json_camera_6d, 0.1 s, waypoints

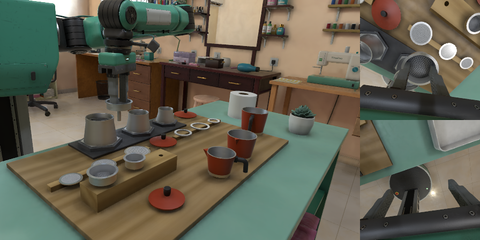R -524 -116 485, -6 95 30, -74 16 -65, 110. L -162 -55 679, -6 95 30, -28 28 -92, 39. Base. Camera 337, 6 -95 -31
{"right": {"position": [-0.524, -0.116, 0.485], "rotation": [0.669, 0.262, -0.695, -0.741, 0.161, -0.652], "gripper": 0.110}, "left": {"position": [-0.162, -0.055, 0.679], "rotation": [0.959, 0.139, -0.248, -0.278, 0.276, -0.920], "gripper": 0.039}, "base": [0.000, 0.000, 0.000]}

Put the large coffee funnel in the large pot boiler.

{"right": {"position": [-0.524, -0.116, 0.485], "rotation": [0.668, 0.268, -0.694, -0.741, 0.163, -0.651], "gripper": 0.110}, "left": {"position": [-0.188, -0.068, 0.692], "rotation": [0.958, 0.143, -0.248, -0.279, 0.276, -0.920], "gripper": 0.043}, "base": [0.000, 0.000, 0.000]}
